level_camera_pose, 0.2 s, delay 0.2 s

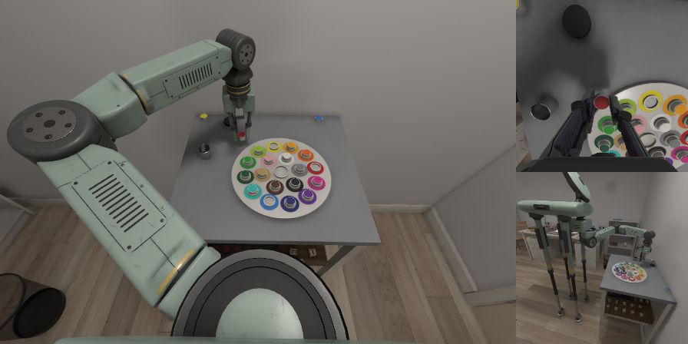R -52 458 504, -1 100 0, 100 1 7, 24. Base. Head 1 53. Camera 1324, 0 80 60, 100 0 0
R487615376499600500600501507024 B500500500 E500500

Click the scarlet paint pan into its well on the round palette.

R509615366500600500600500506000 E499500
